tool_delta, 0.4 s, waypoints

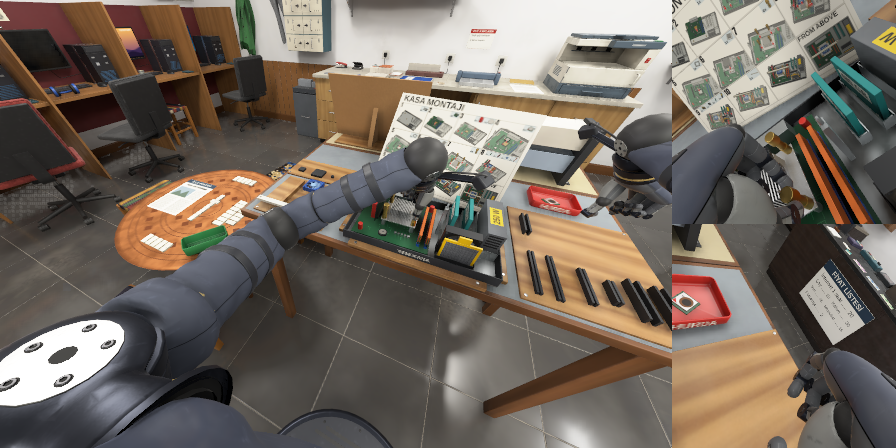R 613 341 394, -1 100 0, 99 0 14, 25, tips 17 19 106, 16 75 108, 6 44 74, -10 40 66, -21 39 60. L 210 373 448, 0 100 2, -42 2 -91, 5, tips 16 -33 124, 16 -60 125, 7 -45 69, -10 -41 62, -21 -41 56. Base. Camera 1262, 0 68 73, 100 0 0

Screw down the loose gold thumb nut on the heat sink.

R500500500500500500501t500500500i500501500m500500500r500500499l500500500 L500500500500500500495t497485496i503515495m500500499r500500500l500500499 B500500500
